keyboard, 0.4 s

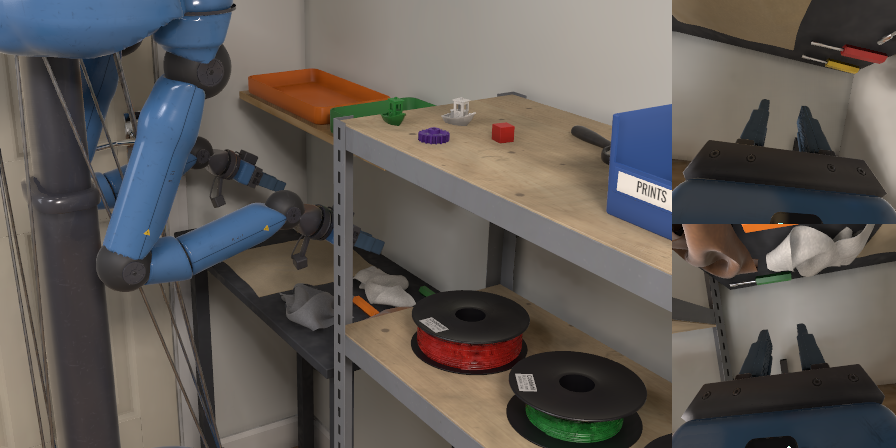R 69 737 1794, 75 49 45, -52 2 85, 36. L -148 738 2168, 75 49 45, -52 2 85, 40. Base. Camera 899, 0 36 93, 100 0 0

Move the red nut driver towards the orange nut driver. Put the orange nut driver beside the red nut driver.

R> a3 f16 w4 k10 q7 j2 x1 L> a3 f21 w22 k10 q7 j2 x3
